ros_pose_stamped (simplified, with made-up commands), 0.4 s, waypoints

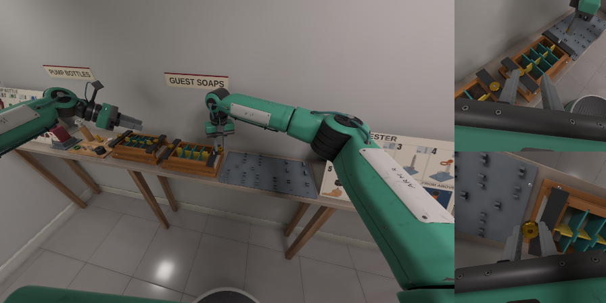R 650 79 935, -2 -1 -100, -34 94 0, 25. L 631 396 1043, 41 -71 -57, -87 -50 1, 33. Base. Camera 140 9 1350, 76 6 -65, 8 -100 0
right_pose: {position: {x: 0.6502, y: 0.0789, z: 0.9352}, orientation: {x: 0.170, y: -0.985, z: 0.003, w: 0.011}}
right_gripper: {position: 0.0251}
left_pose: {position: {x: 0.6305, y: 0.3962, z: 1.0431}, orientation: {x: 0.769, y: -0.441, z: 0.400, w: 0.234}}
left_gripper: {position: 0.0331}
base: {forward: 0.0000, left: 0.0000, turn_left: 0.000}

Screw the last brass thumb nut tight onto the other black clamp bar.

right_pose: {position: {x: 0.6629, y: 0.1112, z: 0.9293}, orientation: {x: 0.290, y: -0.957, z: 0.002, w: 0.009}}
right_gripper: {position: 0.0000}
left_pose: {position: {x: 0.6306, y: 0.3962, z: 1.0431}, orientation: {x: 0.769, y: -0.441, z: 0.400, w: 0.234}}
base: {forward: 0.0000, left: -0.0001, turn_left: 0.000}
